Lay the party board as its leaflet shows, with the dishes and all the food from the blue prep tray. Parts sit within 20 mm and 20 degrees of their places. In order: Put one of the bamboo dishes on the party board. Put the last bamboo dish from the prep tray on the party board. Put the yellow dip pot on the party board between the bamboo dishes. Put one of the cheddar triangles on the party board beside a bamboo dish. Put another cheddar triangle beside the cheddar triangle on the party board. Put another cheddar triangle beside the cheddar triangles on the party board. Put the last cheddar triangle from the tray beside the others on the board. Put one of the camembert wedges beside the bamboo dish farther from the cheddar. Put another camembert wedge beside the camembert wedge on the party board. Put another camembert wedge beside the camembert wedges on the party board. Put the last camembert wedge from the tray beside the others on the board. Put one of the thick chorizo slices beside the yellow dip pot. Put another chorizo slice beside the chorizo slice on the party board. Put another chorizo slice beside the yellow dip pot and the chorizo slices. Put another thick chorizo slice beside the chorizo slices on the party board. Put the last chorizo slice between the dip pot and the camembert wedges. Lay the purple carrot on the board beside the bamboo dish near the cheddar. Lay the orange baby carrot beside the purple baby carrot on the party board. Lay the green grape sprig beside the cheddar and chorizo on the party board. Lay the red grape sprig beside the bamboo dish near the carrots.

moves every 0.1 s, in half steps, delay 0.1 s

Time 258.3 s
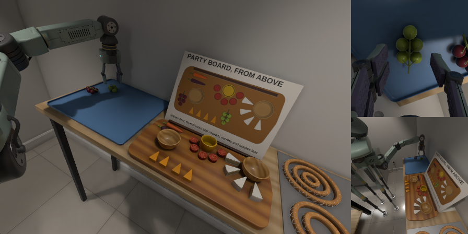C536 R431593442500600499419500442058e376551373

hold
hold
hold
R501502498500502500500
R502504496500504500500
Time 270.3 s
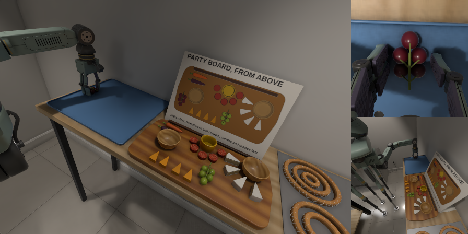C536 R411602428500600500543500590058e355554358

R500500500
hold
hold
hold
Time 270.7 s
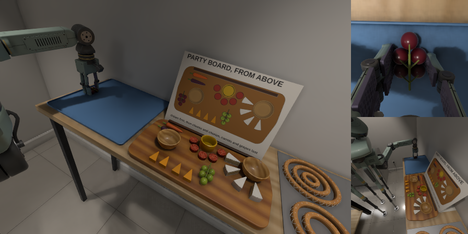C536 R410602428500600500544500590043e354554358

R500500500500500500494
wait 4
R504486495500496500500
R513472486500492500500
R530454470500484500500
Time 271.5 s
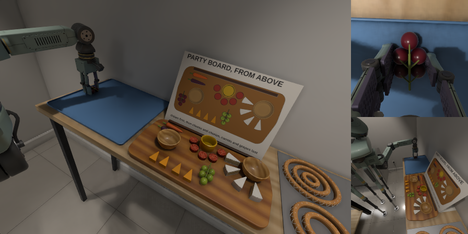C536 R412599427500600500541500591043e355552358

R546442453500474500500
R557438440498466499500
R562444434498464499500
R562462434498462499500
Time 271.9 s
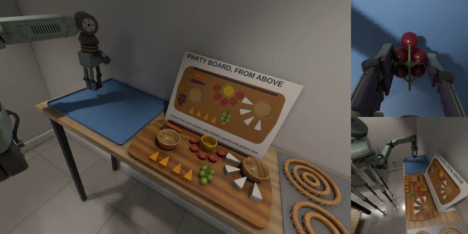C536 R422588417500600501522499598042e356546357

R563480432498462499500
R564492433498462499500
R564498433498462499500
R564500433498462499500e519496516
